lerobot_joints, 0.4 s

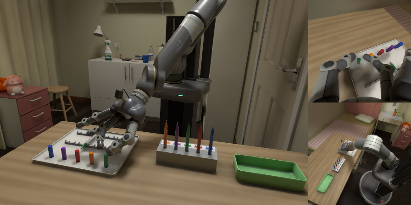R joints -58 41 -54 123 162 17 -44, 696 51 77, 75 -17 -64, -20 -98 3, 21, tips 0 -23 175, 30 124 157, 0 21 178, -30 125 157. Torso joints 628. Camera 1128 423 406, -85 -42 -32, -45 89 2
{"j1.pos": -58.4, "j2.pos": 41.4, "j3.pos": -53.7, "j4.pos": 123.3, "j5.pos": 162.1, "j6.pos": 17.5, "j7.pos": -43.6, "grip.pos": 14, "thumb_x.pos": 0.0, "thumb_y.pos": -23.2, "thumb_z.pos": 175.3, "index_x.pos": 30.3, "index_y.pos": 124.4, "index_z.pos": 157.1, "middle_x.pos": 0.0, "middle_y.pos": 21.2, "middle_z.pos": 177.7, "ring_x.pos": -30.3, "ring_y.pos": 124.8, "ring_z.pos": 156.9, "t1.pos": 628.0}

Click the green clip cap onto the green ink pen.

{"j1.pos": -59.4, "j2.pos": 43.0, "j3.pos": -54.5, "j4.pos": 122.9, "j5.pos": 161.7, "j6.pos": 16.9, "j7.pos": -41.8, "grip.pos": 14, "thumb_x.pos": 0.0, "thumb_y.pos": -22.8, "thumb_z.pos": 175.2, "index_x.pos": 30.3, "index_y.pos": 124.2, "index_z.pos": 157.2, "middle_x.pos": 0.0, "middle_y.pos": 20.4, "middle_z.pos": 177.6, "ring_x.pos": -30.3, "ring_y.pos": 125.7, "ring_z.pos": 156.2, "t1.pos": 627.3}
